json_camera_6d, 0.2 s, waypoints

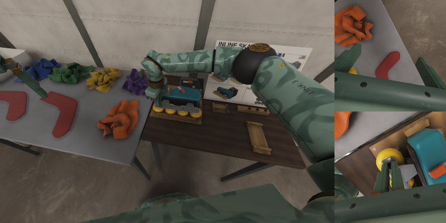R -44 -42 581, 1 60 80, 43 -73 54, 6. L -366 -20 276, 0 61 79, -81 47 -36, 110. Base. Camera 1316, 0 -61 -80
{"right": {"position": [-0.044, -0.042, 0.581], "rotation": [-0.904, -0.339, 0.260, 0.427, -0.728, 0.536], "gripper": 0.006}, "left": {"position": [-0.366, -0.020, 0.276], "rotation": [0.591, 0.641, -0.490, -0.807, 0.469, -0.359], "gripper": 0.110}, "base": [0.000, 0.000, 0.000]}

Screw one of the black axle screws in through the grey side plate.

{"right": {"position": [-0.044, -0.041, 0.581], "rotation": [-0.576, -0.649, 0.497, 0.817, -0.467, 0.338], "gripper": 0.000}, "left": {"position": [-0.366, -0.020, 0.276], "rotation": [0.591, 0.641, -0.490, -0.807, 0.469, -0.359], "gripper": 0.110}, "base": [0.000, 0.000, 0.000]}
